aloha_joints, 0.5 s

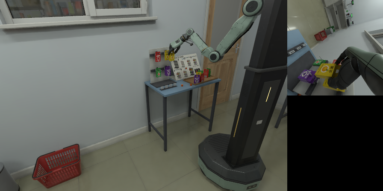R joints -28 26 106 27 -88 -78, 607 379 358, 60 14 -79, -23 97 0, 33, tips 19 21 149, 20 92 150, 8 54 76, -14 51 67. Torso joints 783. Base. Camera -875 985 622, 89 -16 -43, -21 -98 -8
[-0.489, 0.455, 1.856, 0.473, -1.532, -1.362, 0.29, 0.019, 0.021, 0.149, 0.020, 0.092, 0.150, 0.008, 0.054, 0.076, -0.014, 0.051, 0.067, 0.783, 0.000, 0.000, 0.000]

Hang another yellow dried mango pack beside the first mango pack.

[-0.465, 0.542, 1.703, 0.507, -1.491, -1.415, 0.16, 0.020, 0.031, 0.148, 0.021, 0.082, 0.149, 0.008, 0.054, 0.076, -0.014, 0.051, 0.067, 0.783, 0.000, 0.000, 0.000]
